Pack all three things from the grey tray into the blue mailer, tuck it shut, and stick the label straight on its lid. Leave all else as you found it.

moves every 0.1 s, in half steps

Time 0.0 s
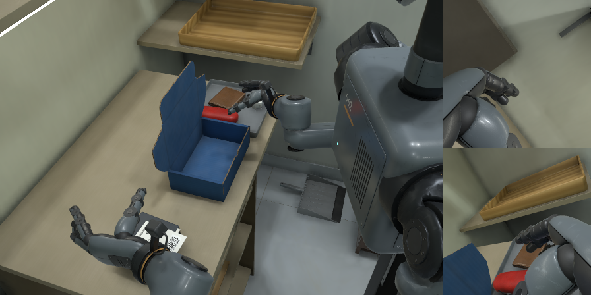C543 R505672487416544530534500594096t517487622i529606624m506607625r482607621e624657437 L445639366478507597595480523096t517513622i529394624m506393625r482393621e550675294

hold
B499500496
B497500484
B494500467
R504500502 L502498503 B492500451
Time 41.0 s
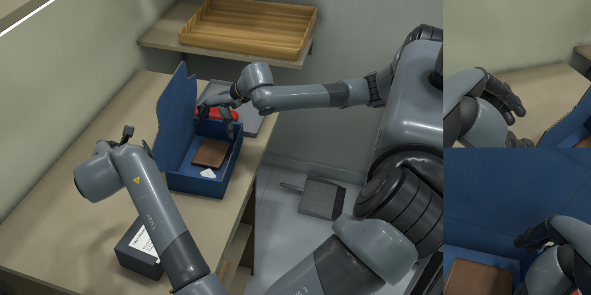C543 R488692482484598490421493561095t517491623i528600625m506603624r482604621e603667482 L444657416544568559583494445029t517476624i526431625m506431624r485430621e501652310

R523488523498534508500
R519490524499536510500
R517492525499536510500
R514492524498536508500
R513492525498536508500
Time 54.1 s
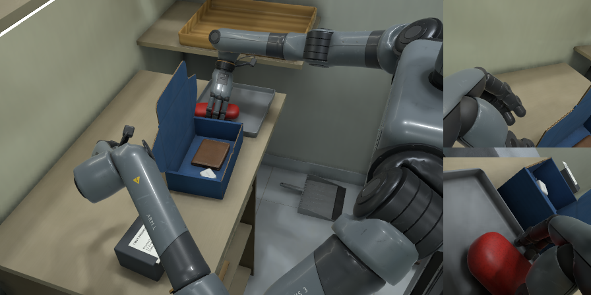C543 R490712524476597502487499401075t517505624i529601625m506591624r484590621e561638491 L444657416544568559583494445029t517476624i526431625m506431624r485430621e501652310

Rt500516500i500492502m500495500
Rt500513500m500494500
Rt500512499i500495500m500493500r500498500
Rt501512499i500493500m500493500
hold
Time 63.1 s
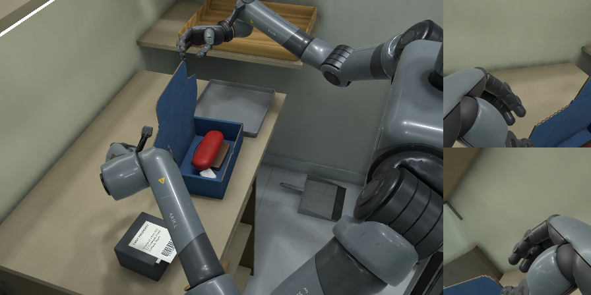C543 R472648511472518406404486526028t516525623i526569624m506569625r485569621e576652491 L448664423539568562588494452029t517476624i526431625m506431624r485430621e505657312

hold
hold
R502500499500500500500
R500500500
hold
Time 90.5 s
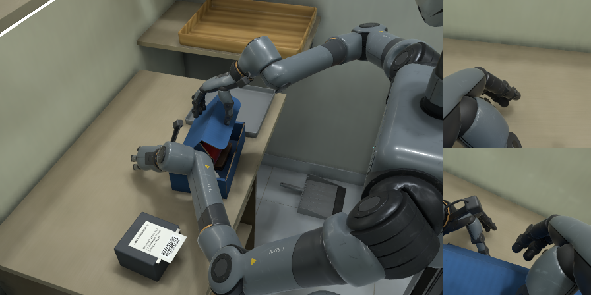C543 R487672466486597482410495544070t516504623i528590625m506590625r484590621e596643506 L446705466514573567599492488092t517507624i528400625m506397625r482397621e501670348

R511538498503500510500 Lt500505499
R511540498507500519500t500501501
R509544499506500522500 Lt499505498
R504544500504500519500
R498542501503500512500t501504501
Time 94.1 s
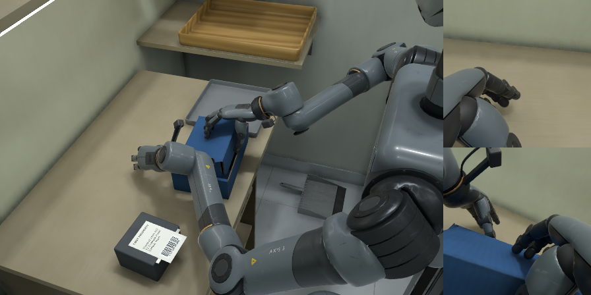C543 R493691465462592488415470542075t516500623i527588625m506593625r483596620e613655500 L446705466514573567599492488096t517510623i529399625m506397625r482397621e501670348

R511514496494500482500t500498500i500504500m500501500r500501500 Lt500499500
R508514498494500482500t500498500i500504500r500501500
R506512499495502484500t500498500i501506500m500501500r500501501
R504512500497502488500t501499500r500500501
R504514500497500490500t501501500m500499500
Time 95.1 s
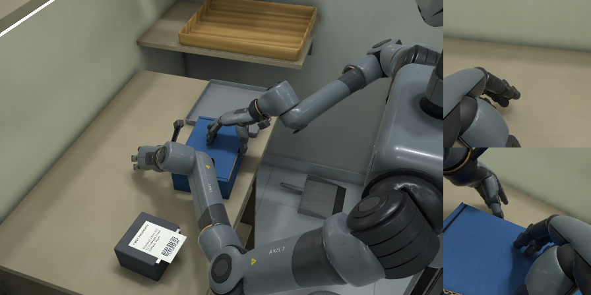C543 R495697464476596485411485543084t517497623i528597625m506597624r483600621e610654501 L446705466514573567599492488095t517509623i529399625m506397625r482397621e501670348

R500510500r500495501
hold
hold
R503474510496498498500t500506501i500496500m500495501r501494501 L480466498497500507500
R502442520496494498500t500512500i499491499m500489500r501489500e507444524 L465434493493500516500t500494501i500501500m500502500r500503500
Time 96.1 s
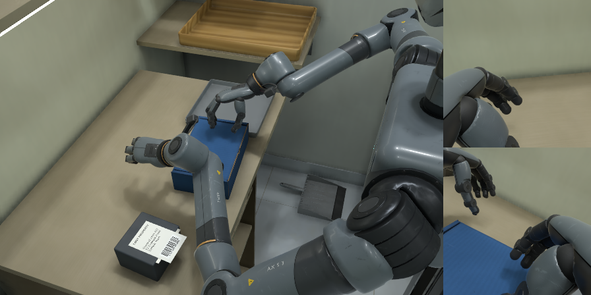C543 R494687475475593474404480521044t517516624i526577625m506576625r485579621e616634507 L446688452492580559598518489066t517493624i527410625m506412625r484412621e498668334

R489490551493468511500t500508500i500495500m500495500r500495500 L545494415489500528500t500488500i499510500m500512500r501512500
R490490546494474510500t500502500i500496500m500497500r500495500e476422507 L537496429490500522500t500490500i499511500m500512500r501512500e517504431
R493490539496482509500t500502500m500497500 L529498448493500516500t500491500i499512500m500512500r501511500e511498449
R495494531497486507500t500502499i500496499 L522498459494500513500t500493500i499512500m500505500r500505500
R497498525498486504500t500501500i500499500 L520500460494500513500t500498500i499506500m500504500r500503500
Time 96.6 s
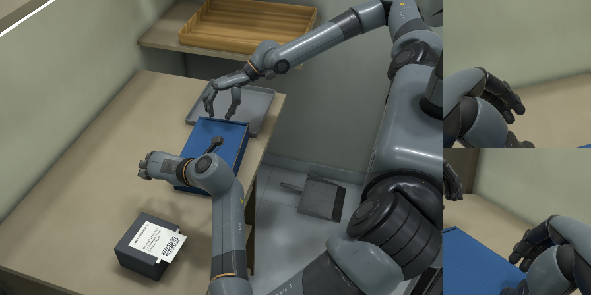C543 R491684486473589464404471499030t517523623i526569624m506570625r485571621e611618508 L455686433475582552592537487033t517478624i526429625m506429625r485429621e502669317

R495496524496484505500 L524498455495500515500i500501500m500501500r500501500
R493492535495476508500 L534496436492500521500t500496499i500503499m500503499
R488488547494468510500 L543494416489500525500t500498500i500502500m500501500e531486419
R488486554492464514500 L547494407489500528500t500495499i500504499m500502499e536476411
R487488557492464514500 L548494404488500530500t500499500i500500501m500500501e541470413
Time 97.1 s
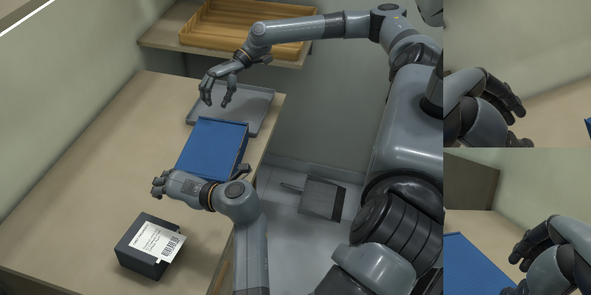C543 R489682498476585453410462477031t517523624i526570625m506570625r485571621e606631508 L464685413457578545582555483026t517475623i525432624m506432624r485430621e510667299

R487490557493464511500 L548494404488500530500t500501500i500499500e544460413
R487490557493464511500 L546494405488500530500t500501500i500499500m500499500e544450418
R487490557494466513500 L546494405488498530500t500501500e544442422
R488492549496468512500e394522475 L546496405488498530500
R493496527497480507500 L546496405488500530500
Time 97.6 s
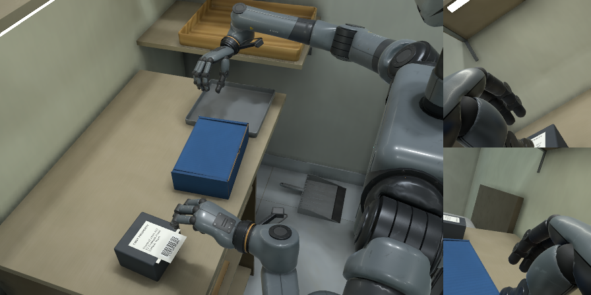C543 R485679512483579441426450455031t517523624i526570625m506570625r485571621e583642504 L477683387435567536563574477028t517475623i526431625m506431624r485430621e522653278

L541496413489500528500
L527496447493500516500
L510498482
hold
hold
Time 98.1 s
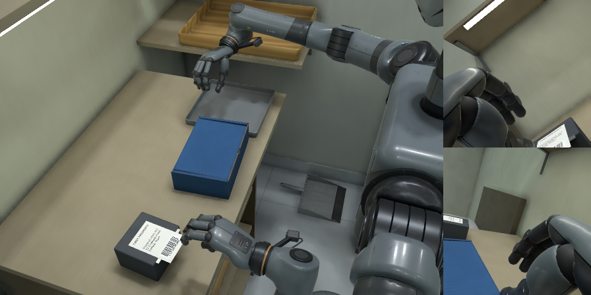C543 R486679512484579441427450454031t517523624i526570625m506570625r485571621e580642503 L481682378429562534556579474028t517475623i526431625m506431624r485430621e526641271

hold
hold
R502498499 L501500497
R502498499
L500500500498500501500
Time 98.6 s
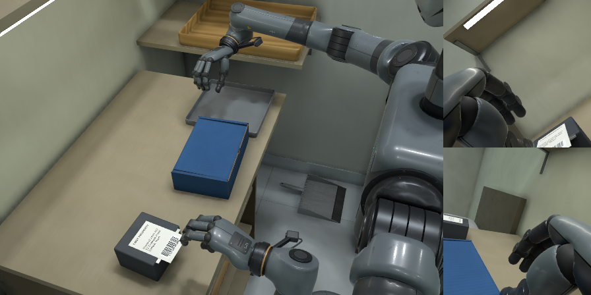C543 R486679512484579441426450454031t517523624i526570625m506570625r485571621e580642503 L481682378429562534556579474028t517475623i526431625m506431624r485430621e526641271

hold
hold
L500506500
L491538505
L481570511502500499500
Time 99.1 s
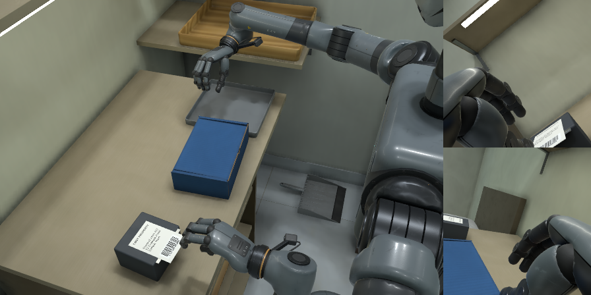C543 R486679512484579441426450454031t517523624i526570625m506570625r485571621e580642504 L480687378429562533556579473028t517475623i526431625m506431624r485430621e527644271

L473578516
L468568517e490548527
L460542519500500500500e483532526
L453516523e481522523
L460504519e485514518
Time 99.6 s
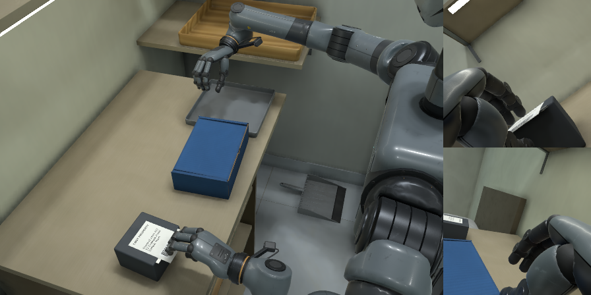C543 R486679512484579441426450454031t517523624i526570625m506570625r485571621e580642504 L469699384429561533556579474028t517475623i526431625m506431624r485430621e524656278

L472500512e488506512
L485498506
hold
hold
Lt500498500i500502500m500502500r500503500
Lt500495500i500504500m500504500r500505500
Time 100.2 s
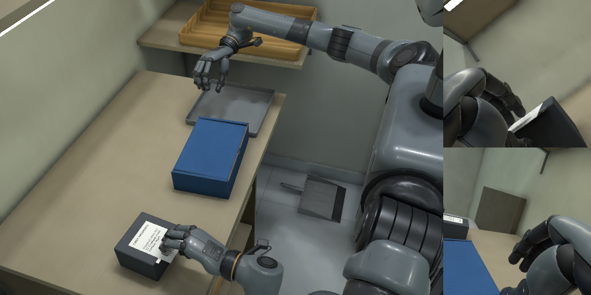C543 R486679512484579441426450454031t517523624i526570625m506570625r485571621e580642504 L467699385429562533556579474027t517475623i525432625m506432624r486432621e523657279

Li500504500m500504500
Lt500496500i500504500m500504500r500505500
Lt500496500i500504500m500504500r500505500
Li500504500m500504500r500505500
Lt500496500i500505500m500505500r500505500
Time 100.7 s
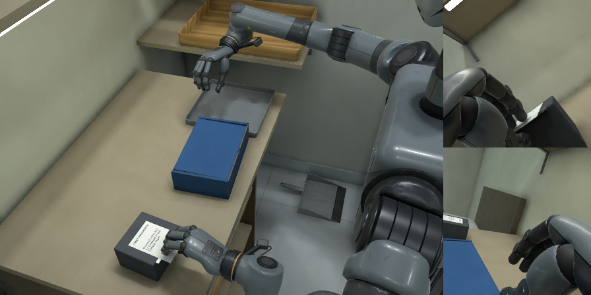C543 R486679512484579441426450454031t517523624i526570625m506570625r485571621e580642504 L467699385429562533556579474014t517468623i525438625m506438624r486439621e523657279

Lt500496500i500505500m500505500r500505500
Lt500496500i500505500m500505500r500505500
Lt500496500i500500499m500499500r500505500
Lt500496500i500499499r500505500
Lt500496500i500499500r500502500
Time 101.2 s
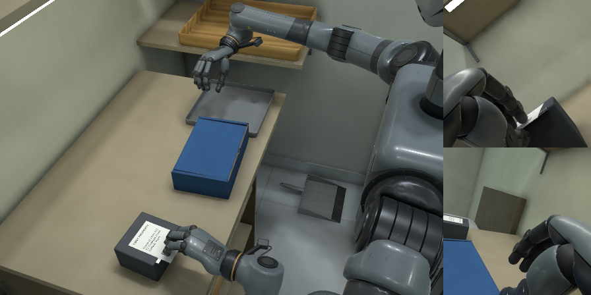C543 R486679512484579441426450454031t517523624i526570625m506570625r485571621e580642504 L467699385429561533556579474008t517464624i525441624m506439625r487445622e523657279

Lt500495500i500498501r500501499
Lt500497499i500499500m500501500r500500499
Lt501493497i500503499m500503499
Lt501493497r500502499
Lm500503499
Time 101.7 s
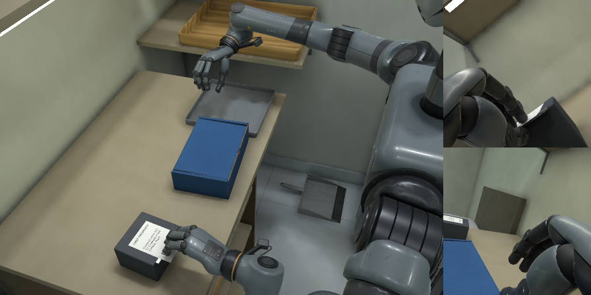C543 R486679512484579441426450454031t517523624i526570625m506570625r485571621e580642504 L467699385428561533556579474004t517461623i525441624m506440624r487443621e523657279

Li500503499
hold
Lt501494499i500503499m500503499
Li500504499
L498498501t501492498m500504499
L498480501t501492497i500505498r500503499
L498456501t501491497
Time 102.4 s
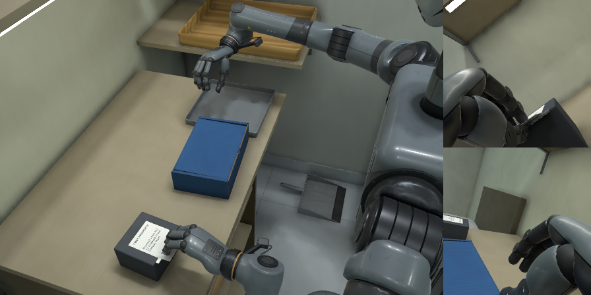C543 R486679512484579441426450454031t517523624i526570625m506570625r485571621e580642504 L467697385429562533556579474000t517457622i524442624m506442624r487444621e522656279

L500430500i500505498m500503499r500503499
L503410501
L503404510t500496499i500503499e486462492
L504412523t500498499m500501499e481482507
L511440554500496500500e476542538
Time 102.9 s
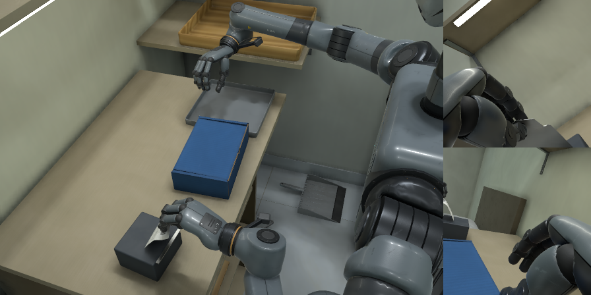C543 R486678512484579441427450454031t517523624i526570625m506570625r485571621e580642504 L467678386429562533556579474000t517456622i524443623m506443624r487447620e520648277

L520472581500492500500e471594576
L525490601500492500500t501497499i500503500m500502500e469612607
L528498609500492500500i500502500m500501500e472604624
L530502613500492500500t501496499i500503500m500502500e478586634
L532502612499494498500t501494498i500504499e486566636
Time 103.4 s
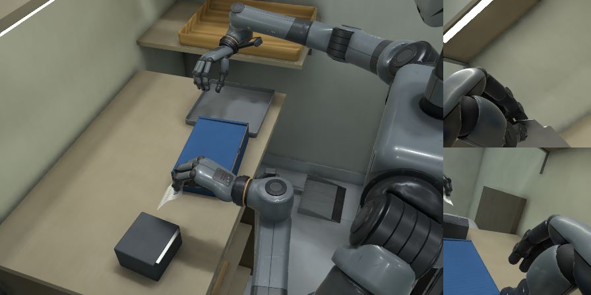C543 R486679512484579441426451454031t517523624i526570625m506570625r485571621e580642504 L473672413427562528558578478000t517457622i524444624m506443624r487447620e512673305

L531500610499494498500t501493497i500504498m500502499e495550636
L531500610499492498500e501536634
L531500610502492499500t501492497i500505498m500503499e507522633
L532500612502494499500t501493498e513510627
L529500611499494498500e520498623
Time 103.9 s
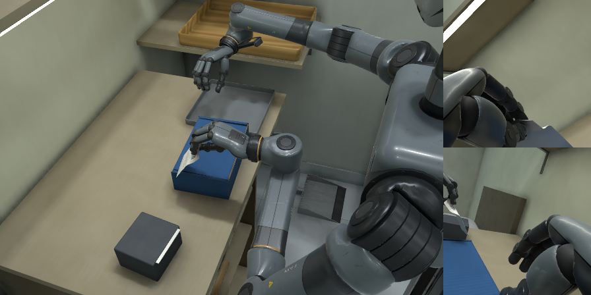C543 R486679512484579441426451454031t517523624i526570625m506570625r485571621e580643504 L481673442426563522561577483000t516456622i524444624m506444624r487447620e513682341

L528500609499494498500e525488620
L530502608501494497500e532480616
L528502602501494497500e527470607
L518500561e513474565
L505500520
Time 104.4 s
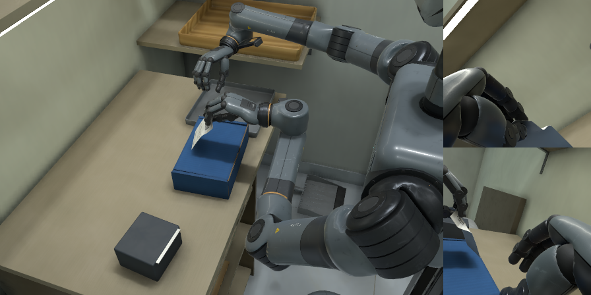C543 R486679512484579441426450454031t517523624i526570625m506570625r485571621e580642504 L488673468426565517563576486000t516456622i524444624m506444624r487447620e519676369

hold
L497500495t501497499i500503499m500502499
hold
hold
L499500503
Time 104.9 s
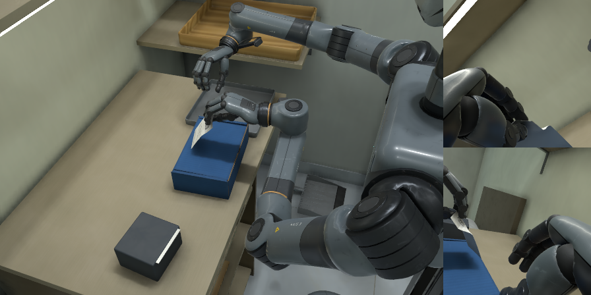C543 R486679512484579441426450454031t517523624i526570625m506570625r485571621e580642503 L488673468426565518563576486000t517456622i524444624m506444624r487447620e519676369

L497500502
hold
hold
hold
L500514507490512503500
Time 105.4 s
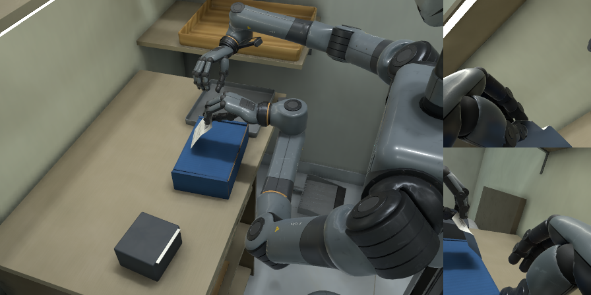C543 R486679512484579441426450454031t517523624i526570625m506570625r485571621e580642503 L487673469426565518563576486000t517456622i524444624m506444624r487447620e519676369

L496528512482522506500
L496532509487518505500
R496500493 L504532502494508501500t502495498i500504499
R487508459500502500500 L517534497t502497499i500503499
R475516419500504500500 L525536495
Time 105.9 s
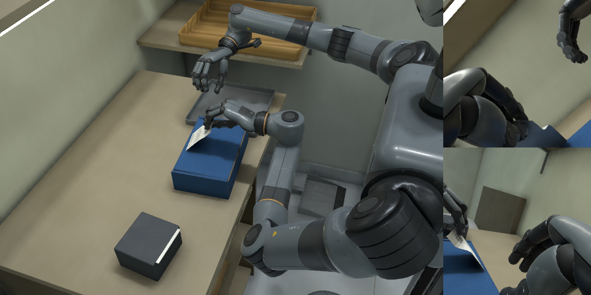C543 R484679508483579441426450454031t517523624i526570625m506570625r485571621e582643504 L488681470426564520558576471000t517456622i524444624m506444624r487447620e517677366

R470520399503504501500 L526538494
R468520396503504501500e525516499 L524540493t501496499
R470524404501504502500e515512498 L519544493
R473528416 L514542496
R479532429 L508526498
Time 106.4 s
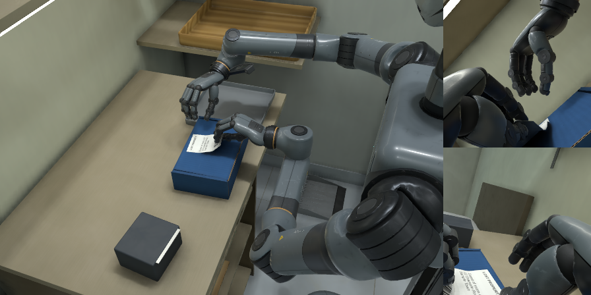C543 R476686483481580443425451456031t517523624i526570625m506570625r485571621e586648503 L494692469426564520558576472000t517456622i524444624m506444624r487447620e521680365

R485532444500502500500
R490520468 Lt501496499i500505499m500503499
R497508490 Lt501497499m500502499
hold
Lt501496498m500502499
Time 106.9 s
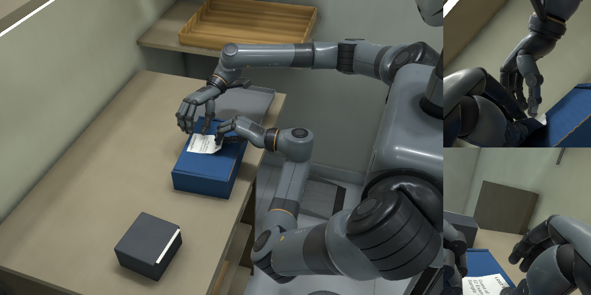C543 R474690475481580443425451456031t517523624i526570625m506570625r485571621e586651502 L494693469426564520558576472000t517456622i524444624m506444624r487447620e522680364

hold
hold
R498500501
hold
hold
Lt502495499
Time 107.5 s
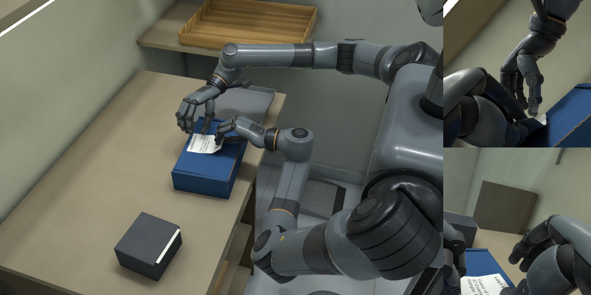C543 R474690475481580443425451456031t517523624i526570625m506570625r485571621e586651502 L494693469426564520559576472000t517457622i524444624m506445624r487447620e522680364

R500500500
hold
R496500493 L503500501498502501500
R490500480 L504502500498504501500
R487500470 L506500499500506500500
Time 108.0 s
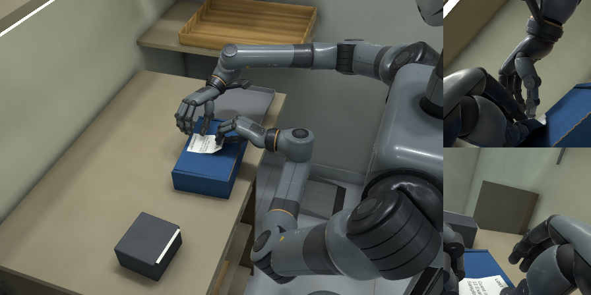C543 R473690474481580443425451456031t517523624i526570625m506570625r485571621e585652501 L495693469426564521558576470000t517457623i524444624m506445624r487447620e521680364

R488500468 L508500498
R490500476 L508500498500504500500m500501500
R497500488 Lt501495498
R501500497
Li500505498
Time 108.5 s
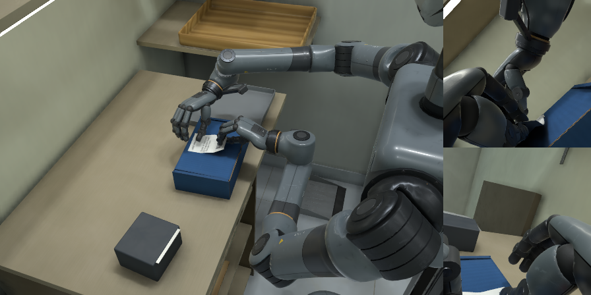C543 R471690469481580443425451456031t517523624i526570625m506570625r485571621e584652501 L496693469427564523557576469000t517457623i524444624m506444624r487447620e521681363

hold
hold
hold
L502498499
hold
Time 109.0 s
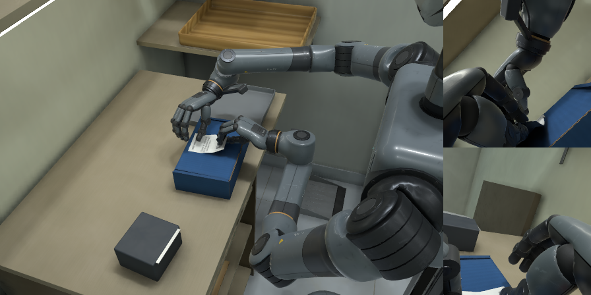C543 R471690469481580443425451456031t517523624i526570625m506570625r485571621e584652501 L496693469427564523557576469000t517457623i524444624m506445624r487447620e521681363

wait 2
R500500500
R499504498
R499506498
R499506498
R500504500
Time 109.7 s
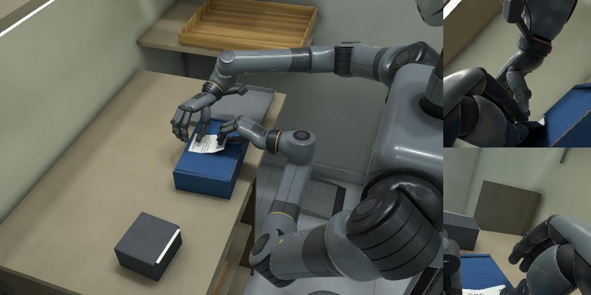C543 R471691469481580443425451456031t517523624i526570625m506570625r485571621e584653500 L496693469427564523557576469000t517457623i524444624m506445624r487447620e521681363

R500504500
R500504500
R502504499
R502504499
hold
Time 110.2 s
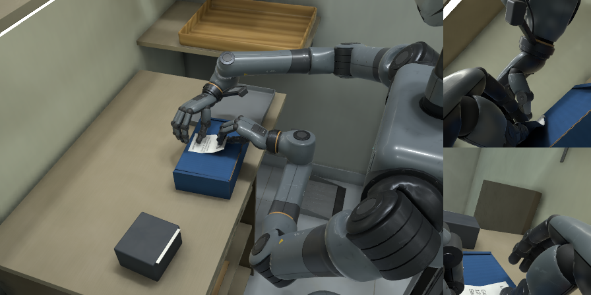C543 R471693469481580443425451456031t517523624i526570625m506570625r485571621e584653500 L496693469427564523557576469000t517457623i524444624m506445624r487447620e521681363

R499502498
R499504498
R500504500
Lt500495499
hold
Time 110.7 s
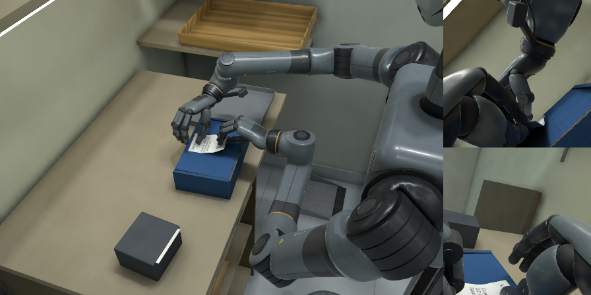C543 R471693469481580443425451456029t517524624i526570625m506570625r485571621e583654500 L496693469427564523557576469000t517457623i524444624m506445624r487447620e521681363

Rt499499500
hold
Lt501494498
R499502498 L499500498m500502499
R499504498
Rt498498500
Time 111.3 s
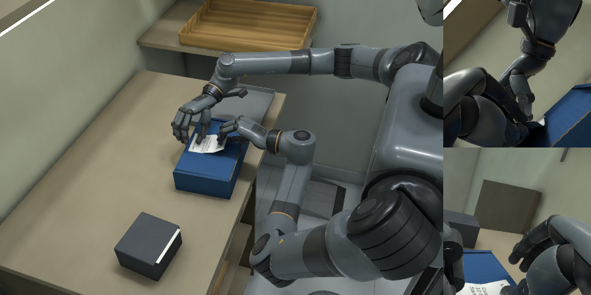C543 R471693469481580443425451456029t518525623i526570625m506570625r485571621e583654500 L496693468427564523557576469000t517457623i524444624m506445624r487447620e521681363

hold
Rt498497501
hold
Rt498496501
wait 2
Lt500497499i500503499m500501500
Rt498495500 Lt499500500i500501500m500501500
Lt500501500i500499500m500499500r500499500
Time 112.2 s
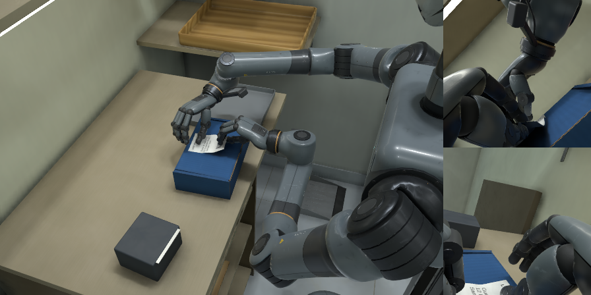C543 R471693469481580443425451456029t517525624i526570625m506570625r485571621e583654500 L496693468427564523557576469000t517457623i524444624m506444624r487447620e521681362

Lt500502500i500498500m500498500r500498500
Lt500503500i500497500m500497500r500497500
R500504500 Lt500503500i500497500m500496500r500496500
Rt498495501 L500500500t500512500i501493500m500493500r499492500
Lt500514500i500495500m500495500
